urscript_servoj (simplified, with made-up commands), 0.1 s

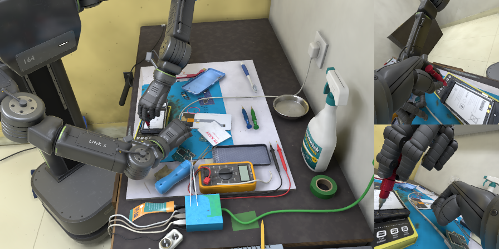R joints 72 3 -103 39 3 57 88, 553 129 38, -27 67 -69, 19 74 64, 0, tips 18 36 68, 15 37 103, 5 36 63, -8 34 55, -18 32 50. L joints 105 41 -121 101 133 -38 -43, 477 77 82, -14 -7 -99, -20 98 -4, 0, tips 13 -33 104, 20 -51 106, 5 -41 101, -9 -36 47, -19 -35 43. Torso joints 609. Camera 1048 -332 707, -51 51 -69, 73 68 -5
right: servoj([1.2522, 0.0605, -1.7977, 0.6747, 0.0450, 0.9980, 1.5317])
right: rq_move(255)
right: set_thumb([0.018, 0.036, 0.068])
right: set_index([0.015, 0.037, 0.103])
right: set_middle([0.005, 0.036, 0.063])
right: set_ring([-0.008, 0.034, 0.055])
right: set_little([-0.018, 0.032, 0.050])
left: servoj([1.8269, 0.7138, -2.1103, 1.7609, 2.3239, -0.6607, -0.7530])
left: rq_move(254)
left: set_thumb([0.013, -0.033, 0.104])
left: set_index([0.020, -0.051, 0.106])
left: set_middle([0.005, -0.041, 0.101])
left: set_ring([-0.009, -0.036, 0.047])
left: set_little([-0.019, -0.035, 0.043])
set_torso([0.609])

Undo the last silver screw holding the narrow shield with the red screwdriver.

right: servoj([1.2522, 0.0597, -1.7979, 0.6730, 0.0450, 0.9988, 1.5321])
right: set_thumb([0.018, 0.037, 0.067])
right: set_index([0.015, 0.038, 0.104])
left: servoj([1.8498, 0.7190, -2.1412, 1.7895, 2.2973, -0.6055, -0.6780])
left: rq_move(255)
left: set_thumb([0.019, -0.048, 0.098])
left: set_index([0.017, -0.033, 0.098])
left: set_middle([0.005, -0.040, 0.100])
left: set_ring([-0.009, -0.037, 0.047])
left: set_little([-0.018, -0.035, 0.043])
